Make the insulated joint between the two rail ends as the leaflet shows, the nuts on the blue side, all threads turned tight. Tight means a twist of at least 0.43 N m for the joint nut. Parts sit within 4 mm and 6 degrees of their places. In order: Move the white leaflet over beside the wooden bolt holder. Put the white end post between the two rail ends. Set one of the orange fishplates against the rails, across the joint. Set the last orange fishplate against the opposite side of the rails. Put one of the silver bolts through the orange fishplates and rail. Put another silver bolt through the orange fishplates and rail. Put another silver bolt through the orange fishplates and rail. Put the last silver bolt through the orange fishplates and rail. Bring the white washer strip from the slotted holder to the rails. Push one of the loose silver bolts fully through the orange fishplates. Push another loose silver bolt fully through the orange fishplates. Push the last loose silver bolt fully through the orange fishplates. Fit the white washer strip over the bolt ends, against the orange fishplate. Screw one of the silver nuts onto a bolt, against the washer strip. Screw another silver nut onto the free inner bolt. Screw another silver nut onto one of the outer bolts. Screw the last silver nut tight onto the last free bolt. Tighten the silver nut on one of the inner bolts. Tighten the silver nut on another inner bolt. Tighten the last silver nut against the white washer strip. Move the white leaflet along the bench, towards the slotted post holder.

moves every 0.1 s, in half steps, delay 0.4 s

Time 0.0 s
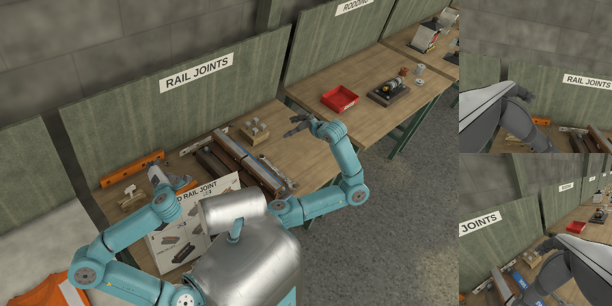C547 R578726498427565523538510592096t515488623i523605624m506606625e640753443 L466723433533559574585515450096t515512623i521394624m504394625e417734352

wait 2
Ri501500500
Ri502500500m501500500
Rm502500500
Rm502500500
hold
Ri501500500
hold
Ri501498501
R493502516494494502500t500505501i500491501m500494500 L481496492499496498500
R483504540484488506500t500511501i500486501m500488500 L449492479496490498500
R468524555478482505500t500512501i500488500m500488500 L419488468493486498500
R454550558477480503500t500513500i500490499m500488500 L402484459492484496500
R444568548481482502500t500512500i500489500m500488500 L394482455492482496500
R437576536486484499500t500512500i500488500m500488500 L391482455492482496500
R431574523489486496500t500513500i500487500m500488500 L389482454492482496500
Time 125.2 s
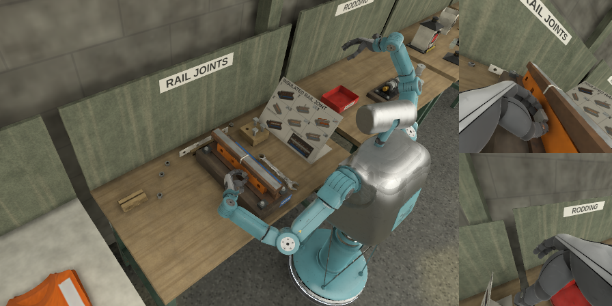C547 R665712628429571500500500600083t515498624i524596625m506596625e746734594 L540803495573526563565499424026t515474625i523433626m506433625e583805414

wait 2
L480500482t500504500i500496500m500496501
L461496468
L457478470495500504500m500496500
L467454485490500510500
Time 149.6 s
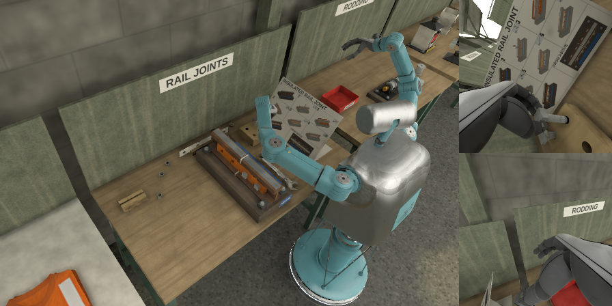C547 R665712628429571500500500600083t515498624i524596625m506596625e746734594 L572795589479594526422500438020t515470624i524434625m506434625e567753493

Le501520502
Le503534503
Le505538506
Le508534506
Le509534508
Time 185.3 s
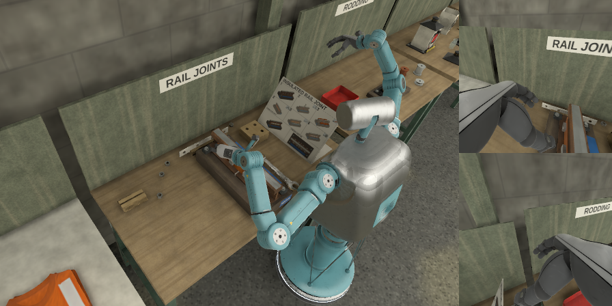C547 R646712631429571500500500600083t515498624i524596625m506596625e727734598 L518756491513571569598500482072t516497624i523410626m506410626e559764396

B498559528
B498560528
B498556526
B499550523
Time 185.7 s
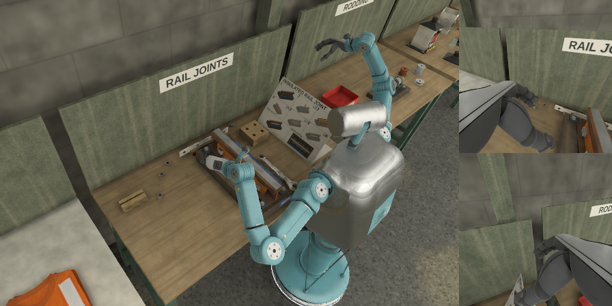C547 R626712619429571496495500600083t515498624i524596625m506596625e711734591 L505757472509571570599500487072t516497624i523410626m506410626e552764383

B499541519
B499529514
B500515508
B501507504
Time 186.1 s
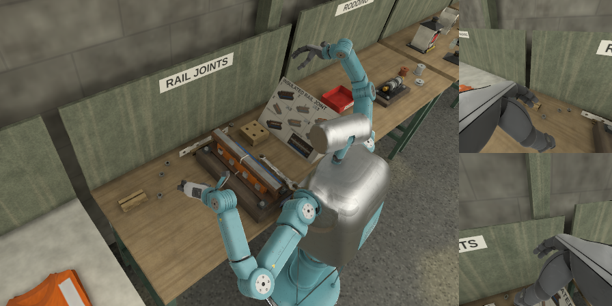C547 R594712597430571490486500599083t515498624i524596625m506596625e682734577 L486757440503571571600500496072t516497624i523410626m506410626e541764355

B502511506
B504525512
B506539518
B507550523
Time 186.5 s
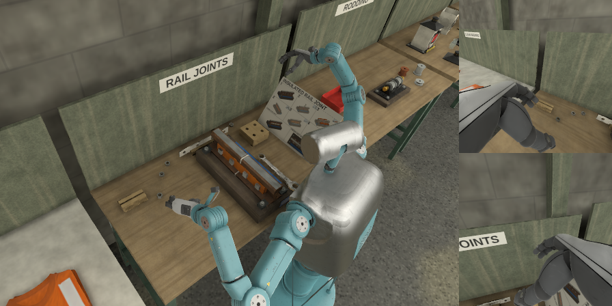C547 R581712586431571488483500598083t515498624i524596625m506596625e666734568 L479757426501570571600500499072t516497624i523410626m506410626e536764340

B508557527
B508560528
B508559528
B508555526
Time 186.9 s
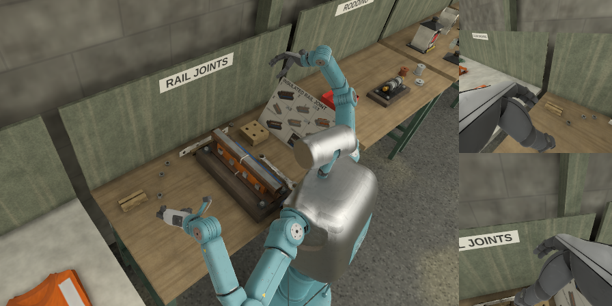C547 R565712576431571485478500598083t515498624i524596625m506596625e654734563 L470757411497571571600500504072t516497624i523410626m506410626e532764331

B507547523
B505537518
B504524512
B502510505
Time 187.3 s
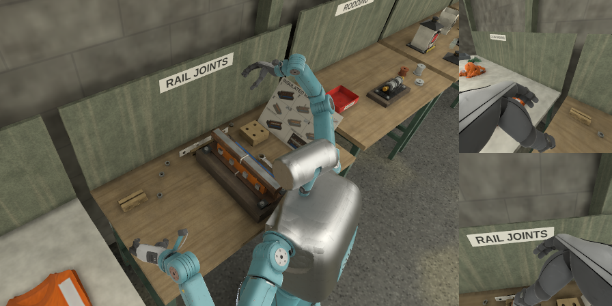C547 R534712551433571479470500595083t515498624i524596625m506596625e624734546 L453757379491571570599500512072t516497624i523410626m506410626e522764305

hold
hold
hold
hold
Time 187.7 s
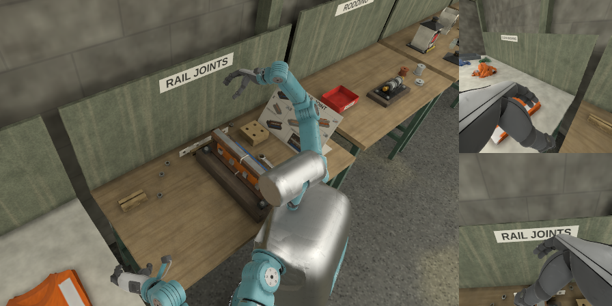C547 R517711536434571476466500594083t515498624i524596625m506596625e605734534 L445757360488570570599500517072t516497624i523410626m506410626e517764287

hold
hold
hold
hold
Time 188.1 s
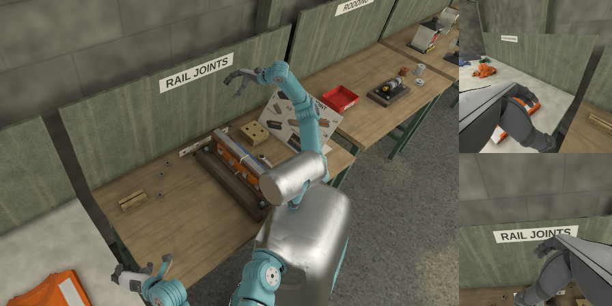C547 R518712537434571476466500594083t515498624i524596625m506596625e605734534 L445757361488571570599500517072t516497624i523410626m506410626e517764287

R478522518500488487500t500506500i500496500m500496500
R458548537500476474500t500511500i500490500m500490500
R447574546500472469500t500513500i500488500m500488500
R450590549503474472500t500513500i500488500m500488500
